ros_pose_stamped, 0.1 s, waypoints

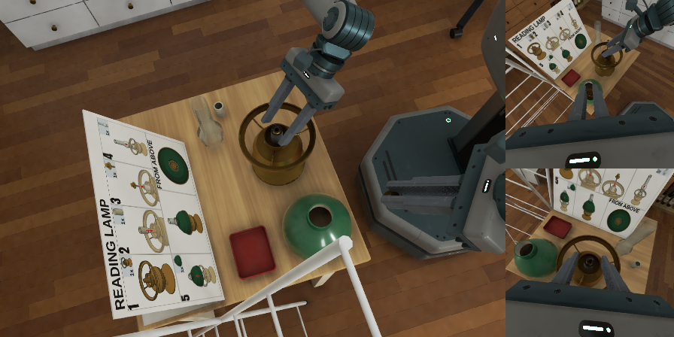R 627 31 180, 55 25 -80, 41 -91 0, 56. L 481 264 341, 51 -37 -78, -59 -81 0, 14. Camera 681 417 923, 1 -38 -93, -98 16 -8
right_pose: {position: {x: 0.6268, y: 0.0307, z: 0.1797}, orientation: {x: -0.927, y: -0.196, z: -0.312, w: 0.068}}
right_gripper: {position: 0.0563}
left_pose: {position: {x: 0.4814, y: 0.2644, z: 0.3413}, orientation: {x: 0.898, y: -0.290, z: 0.315, w: 0.102}}
left_gripper: {position: 0.0144}

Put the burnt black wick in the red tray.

right_pose: {position: {x: 0.6296, y: 0.0319, z: 0.1682}, orientation: {x: -0.927, y: -0.196, z: -0.314, w: 0.069}}
left_pose: {position: {x: 0.4811, y: 0.2642, z: 0.3416}, orientation: {x: 0.897, y: -0.291, z: 0.316, w: 0.102}}
left_gripper: {position: 0.0085}
